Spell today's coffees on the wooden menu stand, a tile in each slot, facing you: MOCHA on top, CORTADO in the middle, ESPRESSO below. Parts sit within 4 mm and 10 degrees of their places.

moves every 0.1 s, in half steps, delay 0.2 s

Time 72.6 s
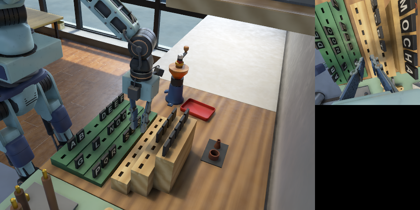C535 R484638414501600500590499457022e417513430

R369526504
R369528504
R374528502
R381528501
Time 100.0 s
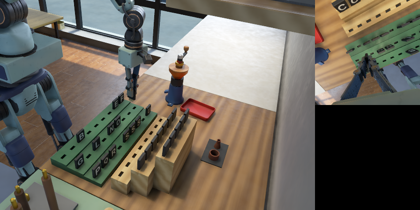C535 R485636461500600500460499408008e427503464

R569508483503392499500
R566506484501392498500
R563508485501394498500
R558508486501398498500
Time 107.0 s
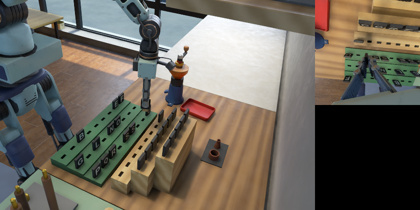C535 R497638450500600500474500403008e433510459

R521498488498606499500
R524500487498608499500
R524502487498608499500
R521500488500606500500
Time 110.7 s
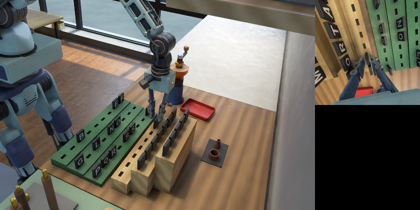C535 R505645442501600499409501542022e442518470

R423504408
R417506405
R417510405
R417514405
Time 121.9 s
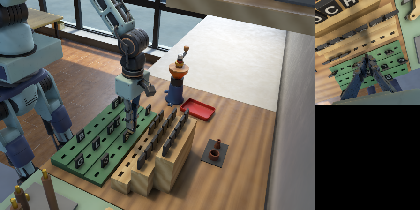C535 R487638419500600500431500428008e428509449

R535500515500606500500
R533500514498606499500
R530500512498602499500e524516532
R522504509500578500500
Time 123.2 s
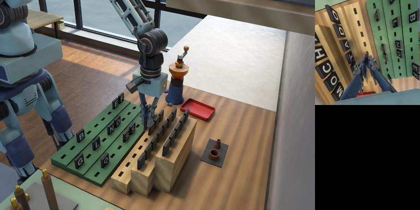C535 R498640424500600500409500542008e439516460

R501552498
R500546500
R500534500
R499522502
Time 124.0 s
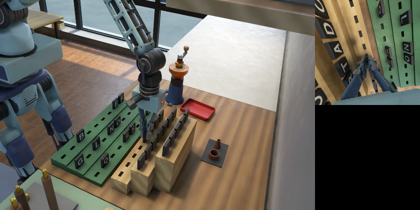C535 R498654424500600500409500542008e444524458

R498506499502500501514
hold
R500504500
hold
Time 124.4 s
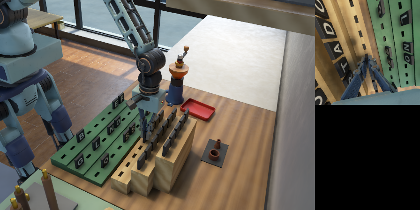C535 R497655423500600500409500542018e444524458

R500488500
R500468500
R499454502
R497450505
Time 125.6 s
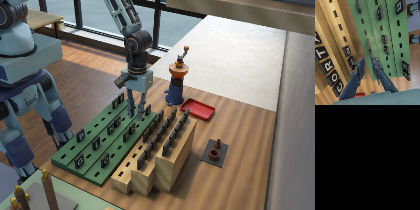C535 R482647449500600500409500542022e433508473

R434510601
R437510596
R451510576
R469510549
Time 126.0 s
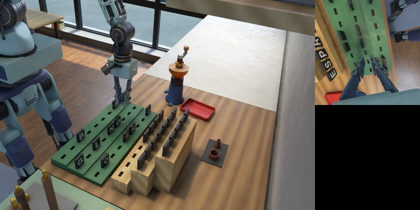C535 R468650472500600499409501542022e428502485

R482508527
R493506510502502501500
R499504502
hold
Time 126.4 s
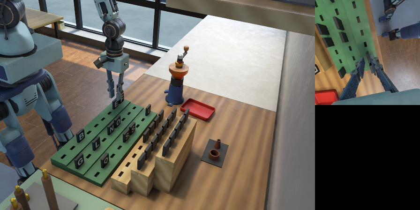C535 R463651479500600500409500542022e427502488

hold
hold
R499512502
R499526502500498500500
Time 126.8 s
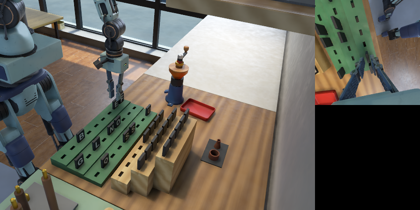C535 R463652479500600500410500543022e427502488

R499534502
R500534500
R500526500
R500514500500500500478
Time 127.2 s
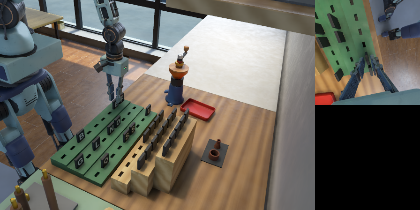C535 R463658479500600500409500542022e432506487

R500506500
hold
R500502500
hold
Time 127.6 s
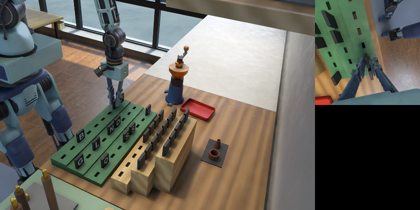C535 R463660480500600500409500542009e434508487

hold
hold
hold
R500488500
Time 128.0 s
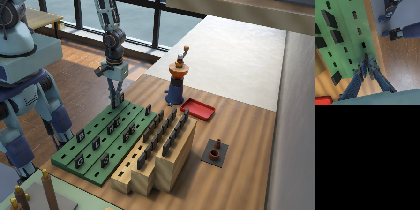C535 R463660480500600500409500542008e434508487

R501472498500498500500
R505448489500482500500
R511430478500462500500
R520420459500432500500
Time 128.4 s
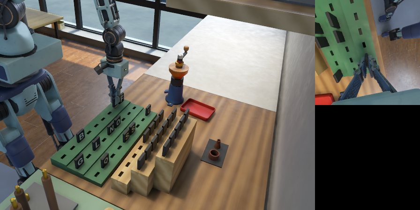C535 R463654479500600500407500537008e429504487

R530424439500408500500
R536442424502396501500
R537464420502394501500
R540484419500394500500
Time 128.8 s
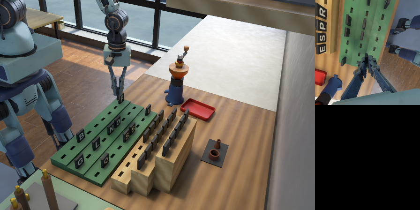C535 R469638466500600500403500475008e420496476

R541496418498392499500
R540502419500392500500
R538502418501392498500
R539500417501392498500e503528417
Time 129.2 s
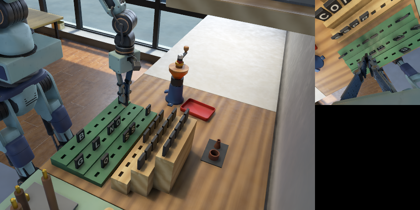C535 R477636449499600500451500413008e422500461

R540500419501392498500
R540502419501392498500
R539502421501392498500
R537500425499394497500
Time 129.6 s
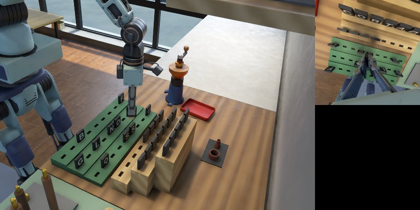C535 R486636430500600500529501404008e423507444

R532500431499398497500
R522506451501422498500
R515512470501446498500
R509514487498472499500
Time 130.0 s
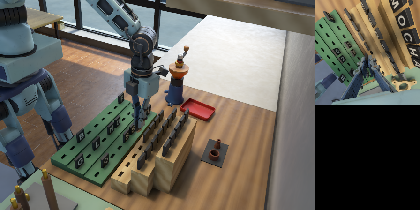C535 R492637416500600501585501447008e422516430

R502512496
R499508502
hold
R500500500
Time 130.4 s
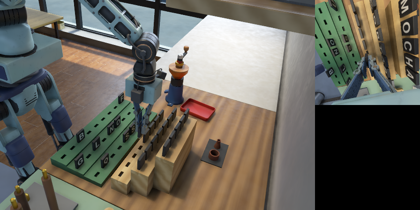C535 R493639414500600500591500458008e423518429

hold
R500502500
R500516500
R500534500
R502548501
R502552501
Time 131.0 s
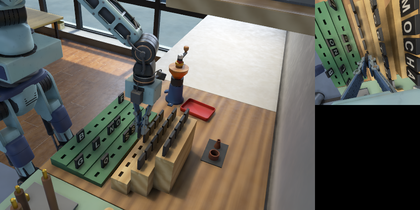C535 R493642414500600500591500458008e424520428

R500544500
R498534499
R500524500
R500516500
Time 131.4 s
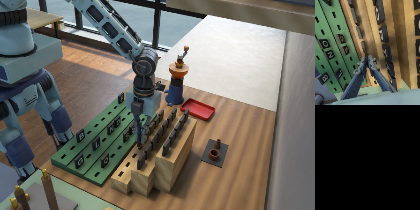C535 R493653414500600500591500458008e428526427

R500508500
hold
hold
R500504500500500500514
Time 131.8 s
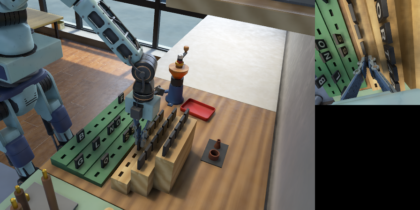C535 R493654414500600500591500458008e428527426

hold
hold
hold
hold
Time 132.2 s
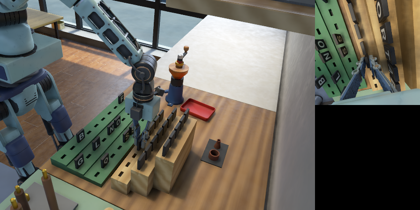C535 R493655414500600500591500458022e428527426

R500500500
R500496500
R500486500
R500470500
R500456500
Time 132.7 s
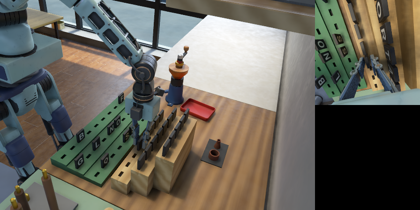C535 R493654414500600500591500458022e428526427

R496456507
R492468521
R486488547
R475506577
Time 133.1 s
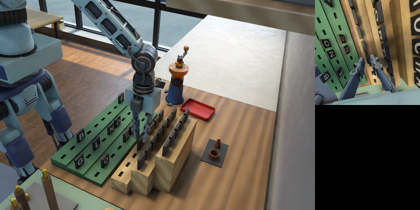C535 R493646415500600500591500458022e425520429

R468516596
R469518598
R473518585
R481520560
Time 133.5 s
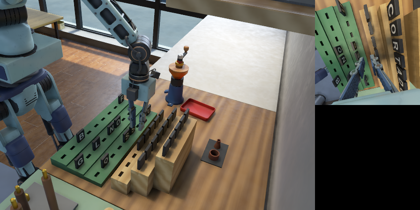C535 R487647432501600500591499458022e426514437

R489516530
R495512511
R499506502
hold
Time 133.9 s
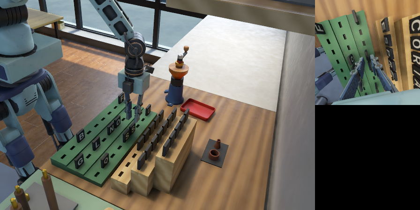C535 R484651444500600500591500458022e428513441

hold
R500518500
R500536500
R500548500
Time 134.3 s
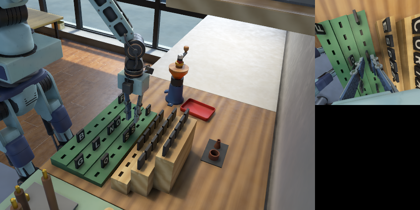C535 R484652444500600500591500458022e429515441

R503548499
R500536500
R500520500500500500478
R500508500
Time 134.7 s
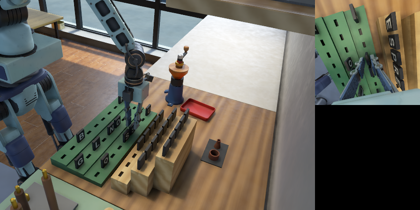C535 R484662444500600500591500458022e434521440

R500504500
R500502500
hold
hold
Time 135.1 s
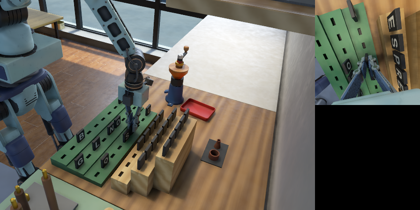C535 R484663444500600500591500458008e434521440

R500490500
R500472500500504500500
R501444494500518500500
R503422486500538500500
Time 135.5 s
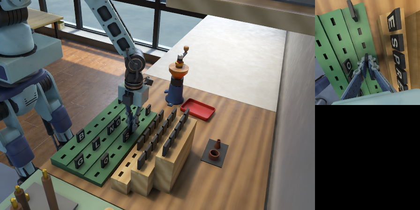C535 R484662444500600500591500457008e433520440

R502414474500568500500
R504420464499592502500
R506438456501602503500
R508460453500606500500
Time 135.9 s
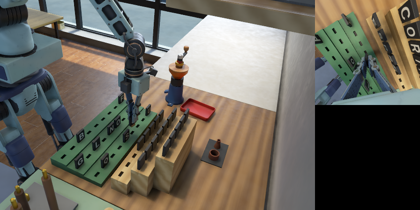C535 R485643438500600500560499420008e425509445

R507482450500608500500
R507496450499608502500
R507502450499606502500
R507502450497606501500
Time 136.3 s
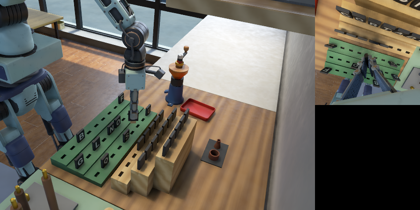C535 R486638428500600500483500401008e426508448

R507500450498606499500
R507500450498606499500
R507500450498606499500
R506500452498606499500e518518500
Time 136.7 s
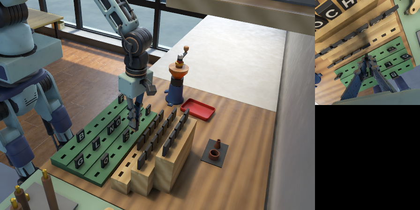C535 R487638418500600500424500436008e430511449

R505502453499606502500
R505500458500602500500
R503502470498578499500
R503504481498552499500
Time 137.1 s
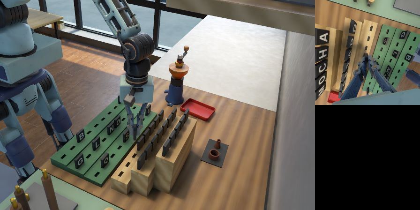C535 R488638408500600500400500510008e434515450

R500506491500526500500
R500506496
hold
hold
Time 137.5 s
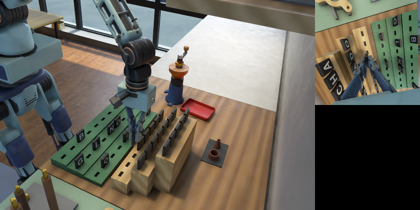C535 R489639404500600500409500542008e436517450

hold
R500516500
R500536500
R500550500
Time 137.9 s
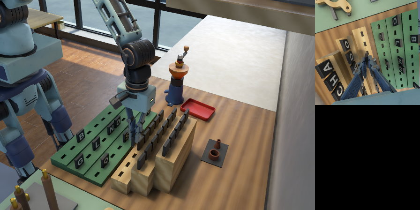C535 R489640404500600500409500542008e436517450

R498552499
R498546499
R499534502
R501524503
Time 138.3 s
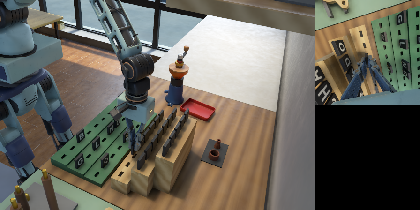C535 R488651404500600500409500542008e439523448

R500518500
R500510500
hold
hold
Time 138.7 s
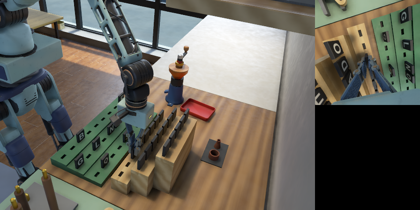C535 R488654404500600500409500542008e441525447

R500508500500500500514
hold
hold
R500498500
R500486500
